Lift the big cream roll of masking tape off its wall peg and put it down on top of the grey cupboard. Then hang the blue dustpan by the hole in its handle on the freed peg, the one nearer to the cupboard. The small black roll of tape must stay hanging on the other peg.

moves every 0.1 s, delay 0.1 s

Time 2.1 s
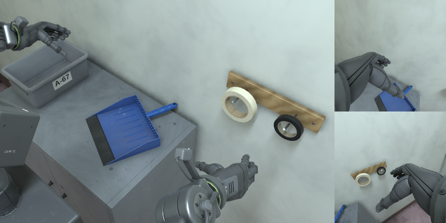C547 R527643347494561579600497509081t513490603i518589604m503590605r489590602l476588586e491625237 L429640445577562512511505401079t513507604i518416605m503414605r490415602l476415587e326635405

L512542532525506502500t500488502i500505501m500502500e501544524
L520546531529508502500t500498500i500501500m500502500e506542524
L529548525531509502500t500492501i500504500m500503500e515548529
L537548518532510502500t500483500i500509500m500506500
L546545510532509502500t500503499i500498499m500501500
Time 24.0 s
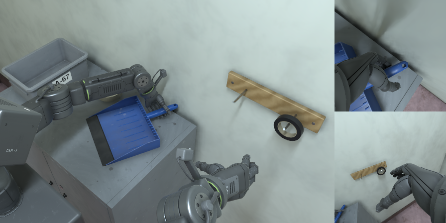C547 R528644347494561579600497509081t513490603i518589604m503590605r489590602l476588586e491625236 L500738470563563455523429433030t513489605i519447605m503447603r489447600l476447591e413686434

Li499515493m500514491r502514492l504513495
Li498514492m500513490r502513491l505512494
Li498514491m500512489r502512490l505511493
Li498512491m499511489r501511489l505510492
Lt500498500i499506495m502509488r501510489l504509491
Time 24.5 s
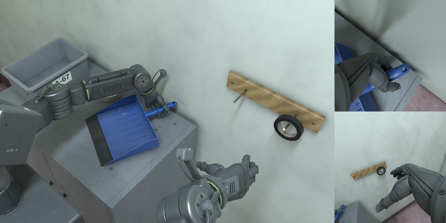C547 R528644347494561579600497509081t513490603i518589604m503590605r489590602l476588586e491625236 L500738470563563455523429433010t513490605i516469594m504468589r492469587l483467583e413687434

Lt500499500i500506494m504508488r501508488l504508490
Lm504507487r501507487l504507490
Lm503506487r501504490l504507489
Lm501504490r500501492l503506489
Lr500499494l503504490
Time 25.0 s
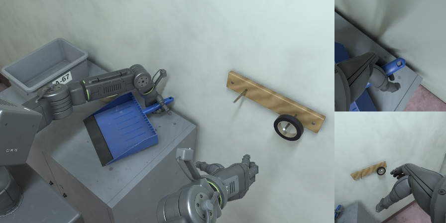C547 R528644347494561579600497509081t513490603i518589604m503590605r489590602l476588586e491625236 L500738470563563455523429433000t513490605i516477586m508479570r494480568l485479568e413687434

L499498500t500498500m500500499r499498495
L499495499t499496500r499498496l502501496
L499490499501500500500m500501496r499498496
L500483498r500498495
L501475496501500499500
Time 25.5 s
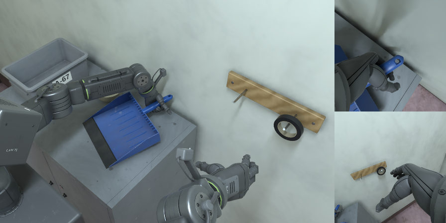C547 R528644347494561579600497509081t513490603i518589604m503590605r489590602l476588586e491625236 L500736470564563455522430433000t512489604i516477586m508481566r493478562l485481563e412686434

L502467494t500498500r499498495
L504461492501499498500
L506456488501499498500e496481506
L510452483501499497500
L512448478501499497500e499473505
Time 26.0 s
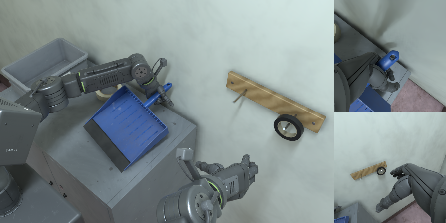C547 R528644347494561579600497509081t513490603i518589604m503590605r489590602l476588586e491625236 L503721467566561457520430432000t512488604i516477586m508481565r493476558l486481562e409681436

L514445475501499496500e501471504
L515444473501499496500e503466503
L516445472501499496500r500499497e506465501
L517446471501498496500e507464498
L518449468501498495500e510467497
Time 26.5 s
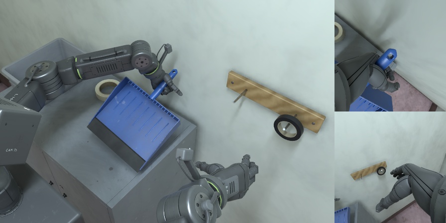C547 R528644347494561579600497509081t513490603i518589604m503590605r489590602l476588586e491625236 L510698456571558460517431430000t512488604i516477586m508481565r493475557l486481562e409669439

L520455464502498494500e511472495
L521463459502498494500
L523471454503498493500
L526476450503497492500
L528480448504497491500
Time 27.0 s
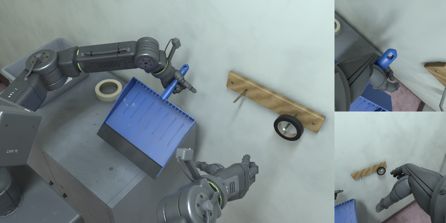C547 R528644347494561579600497509081t513490603i518589604m503590605r489590602l476588586e491625236 L520681440578551465512432428000t512488604i516477586m508481565r493475557l486481562e413658437

L528485449504497491500
L528490453503498492500
L528495459503498493500e529497484
L529500466502498494500e529503483
L530505472502499495500
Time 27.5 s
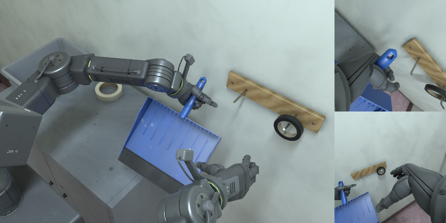C547 R528644347494561579600497509081t513490603i518589604m503590605r489590602l476588586e491625236 L533676420586542472507435424000t512488604i516477586m508481565r493475557l486481562e424656431

L530509476502499496500
L529511478502499497500
L525510481501499497500
L521508484501499498500
L514505489
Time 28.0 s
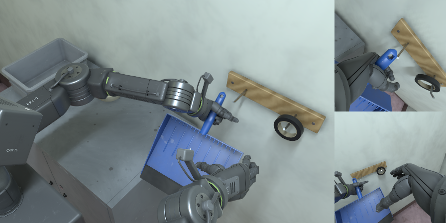C547 R528644347494561579600497509081t513490603i518589604m503590605r489590602l476588586e491624236 L547680409589538474504437422000t512488604i516477586m508481565r493475557l486481561e436659423

L509503493500499499500
L503501496
L500500498500500500500
L498499499
hold
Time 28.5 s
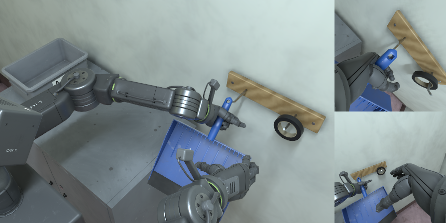C547 R528644347494561579600497509081t513490603i518589604m503590605r489590602l476588586e491624237 L551681407590536475503438422000t512488604i516477586m508481565r493475557l486481561e440660419

L498499500499500501500
hold
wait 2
L499499500499501500500
L500500501498503499500
L501501502497504497500
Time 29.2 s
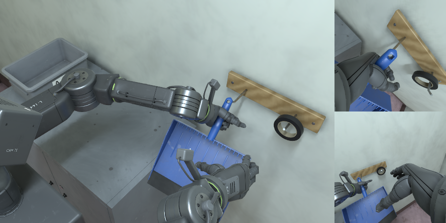C547 R528644347494561579600497509081t513490603i518589604m503590605r489590602l476588586e491624236 L551681407590536475503438422000t512488604i516477586m508481565r493475557l486482561e440660419

L502501503497506496500
L503501504496506495500e498506503
L503502504496506496500e496506503
L503502504497505497500e498506502
L502502503498504498500e499505501
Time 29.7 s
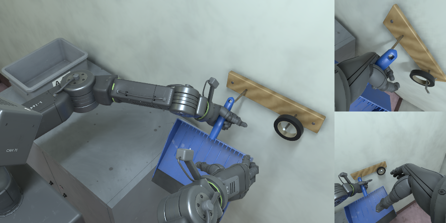C547 R528644347494561579600497509081t513490603i518589604m503590605r489590602l476588586e491624237 L553682408589529466493434425000t512488604i516477586m508481565r493475557l486482561e439663421

L502502502
L501503503
L501503503499500500500
L500504503
L500503503
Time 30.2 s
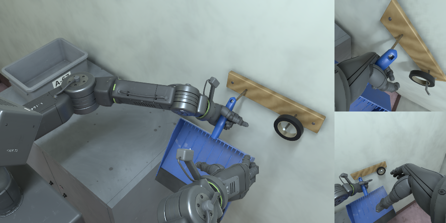C547 R528644347494561579600497509081t513490603i518589604m503590605r489590602l476588586e491624236 L554684409589527462489434426000t512488604i516477586m508481565r493475557l486482561e439665421

L500503503
L500502502
L500502502
hold
hold
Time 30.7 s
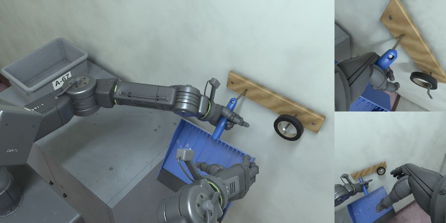C547 R528644347494561579600497509081t513490603i518589604m503590605r489590602l476588586e491624236 L555685411589526462488433426000t512488604i516477586m508481565r493475557l486482561e439666420

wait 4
L497498500
hold
hold
hold
L499500500501500499500
L501500501503500497500
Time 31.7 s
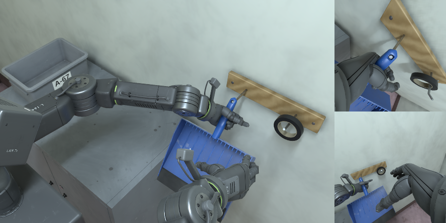C547 R528644347494561579600497509081t513490603i518589604m503590605r489590602l476588586e491624236 L555686411589526462488433426000t512488604i516477586m508481565r493475557l486482561e439666420

L502501503506500494500
L502501504509501493500
L502502505510501492500
L502502505511501492500e499517499
L502501505511500492500e500522497
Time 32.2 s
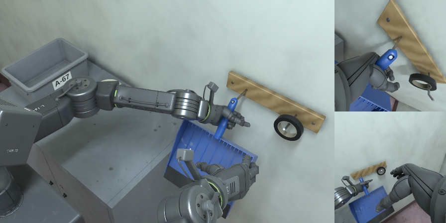C547 R528644347494561579600497509081t513490603i518589604m503590605r489590602l476588586e491624236 L557686412591522464482442420000t512488604i516477586m508481565r493475557l486482561e439669420

L502500505511500492500e500524496
L503500505511500492500e500524494
L503500505511500492500e500524493
L502500505511500492500e502524492
L502499505511500492500e501524491
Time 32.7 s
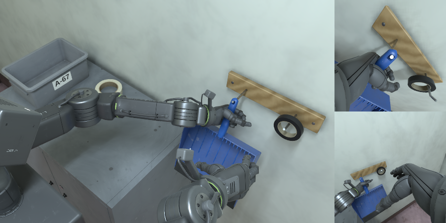C547 R528644347494561579600497509081t513490603i518589604m503590605r489590602l476588586e491624236 L559687415593516467475459412000t512488604i516477586m508481565r493475557l486482561e439679419

L503499505511500492500e501520491
L503499506511500491500r500499497l501500498
L503498506511500491500l501501497
L503498506511500492500r500498497l501501497e502509493
L503498506510500492500l501501497e503504495
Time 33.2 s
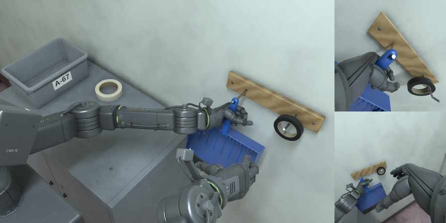C547 R528644347494561579600497509081t513490603i518589604m503590605r489590602l476588586e491624236 L561687418594509469471479407000t512488604i516477586m508481565r493474556l486482560e439687416

L503498505509500493500t500498500l502500498e503500496
L502498504507500494500e504498497
L501499504505500496500e503498497
L500499503e503498498
Le502500498
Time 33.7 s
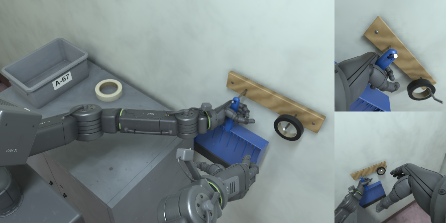C547 R528644347494561579600497509081t513490603i518589604m503590605r489590602l476588586e491624236 L563686420595504469470493405000t512488604i516477586m508481565r493474556l486482558e440688414

hold
hold
hold
Li501490509m497494507r500501507l501498507
Li501487511m497495513r499497511l500495511
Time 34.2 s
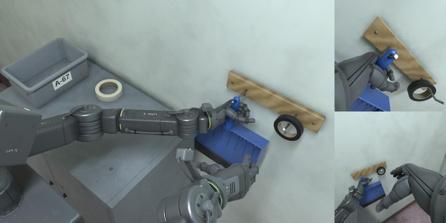C547 R528644347494561579600497509081t513490603i518589604m503590605r489590602l476588586e491624237 L563686420595504469470494405000t512488604i516477586m508481565r493474556l487482558e440688414

Li502487510m497495513r499497511l498495511
Li503486508m499493512r498496511l498493511
Li500484507m499491512r499494511l498492510
L499499499501500499500i499484506m500490512r499493511l500491510
Li499484504m500489511r499492510l500489509
